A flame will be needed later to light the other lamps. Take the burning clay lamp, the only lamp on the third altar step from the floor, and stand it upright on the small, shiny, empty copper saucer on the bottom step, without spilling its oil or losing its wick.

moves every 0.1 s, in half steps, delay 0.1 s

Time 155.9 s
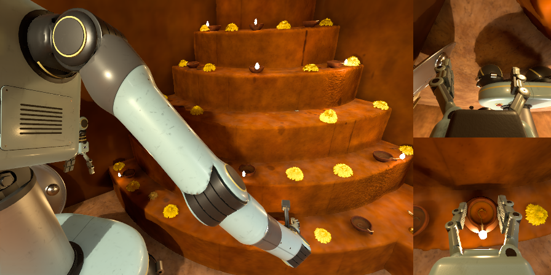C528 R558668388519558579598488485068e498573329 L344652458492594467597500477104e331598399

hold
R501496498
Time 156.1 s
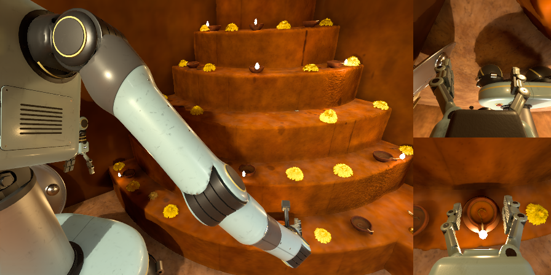C528 R558668388519558579598488485083e498573329 L344652458492594467597500477104e331598399

R500482490
R497466478501500498500
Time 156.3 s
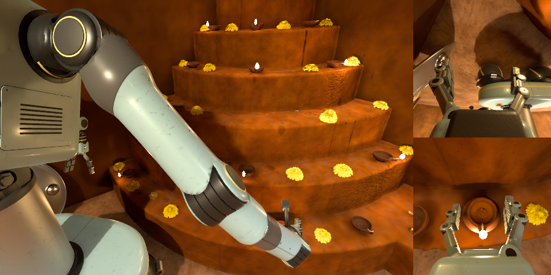C528 R558667387519558579598488485083e499572327 L344652458492594467597500477104e331598399

R488452453
R484444432500500500521
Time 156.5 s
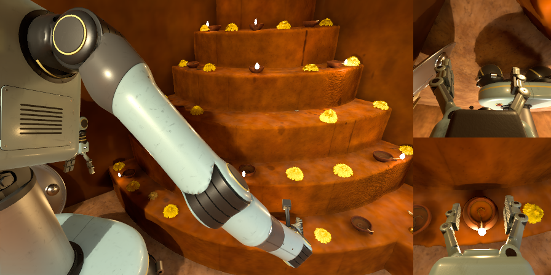C528 R557663384520557580598487485083e500566320 L344652458492594467597500477104e331598399

R480444417
R478450416
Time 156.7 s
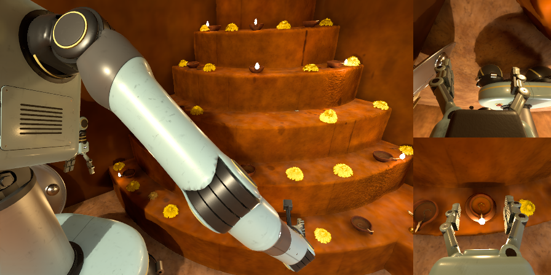C528 R555657377520558579598487485090e502557313 L344652458492594467597500477104e331598399

R482462428
R489472449503500500500
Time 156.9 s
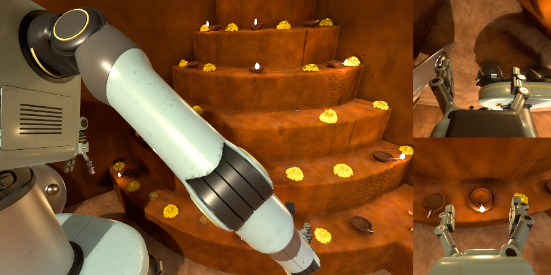C528 R553653368520558579598487485104e504550309 L344652458492594467597500477104e331598399

R495486474
R499494492
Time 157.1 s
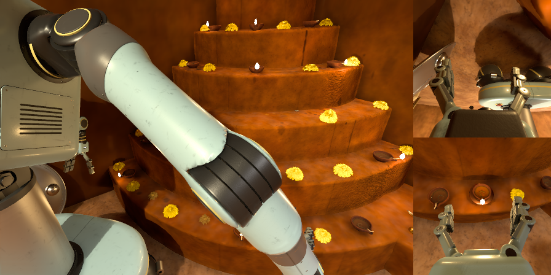C528 R552650364520558579598487485104e504547308 L344652458492594467597500477104e331598399

hold
R500498500
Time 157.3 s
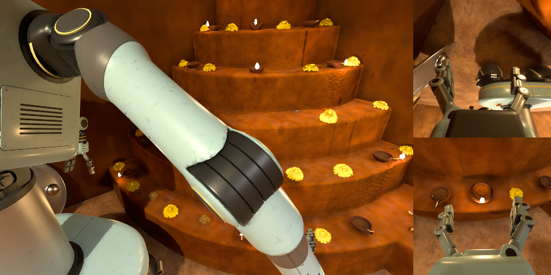C528 R552650363520557579598487485104e504547308 L344652458492594467597500477104e331598399

hold
hold
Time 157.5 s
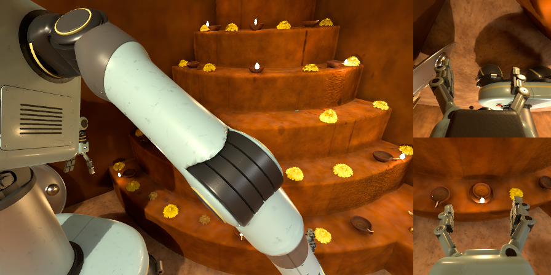C528 R552650363520557580598487485104e504547307 L344652458492594467597500477104e331598399

hold
hold
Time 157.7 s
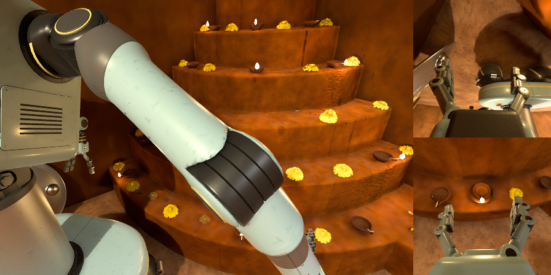C528 R552650363520557580598487485104e504547307 L344652458492594467597500477104e331598399

hold
hold
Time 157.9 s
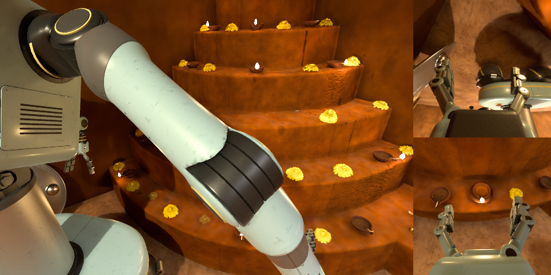C528 R552650363520557580598487485104e504547307 L344652458492594467597500477104e331598399

hold
hold
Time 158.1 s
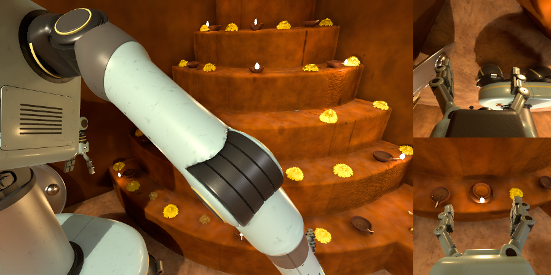C528 R552650363520557580598487485104e504547307 L344652458492594467597500477104e331598399

hold
hold
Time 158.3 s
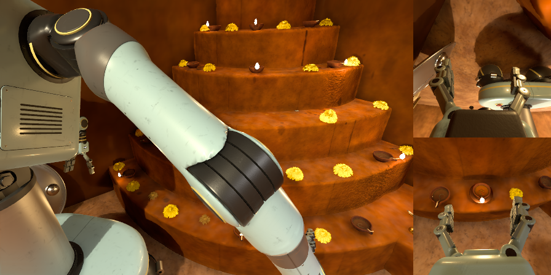C528 R552650363520557580598487485104e504547307 L344652458492594467597500477104e331598399

hold
hold
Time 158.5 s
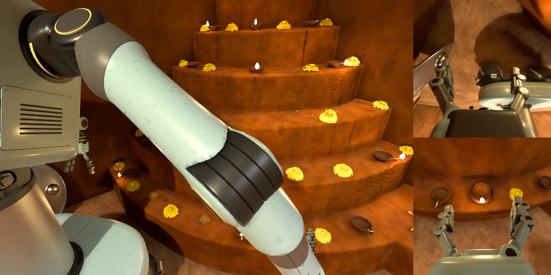C528 R552650363520557580598487485104e504547307 L344652458492594467597500477104e331598399

hold
hold
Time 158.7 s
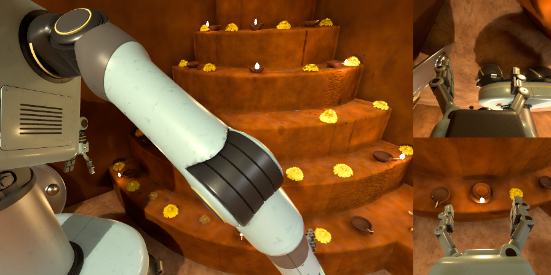C528 R552650363520557580598487485104e504547307 L344652458492594467597500477104e331598399

done
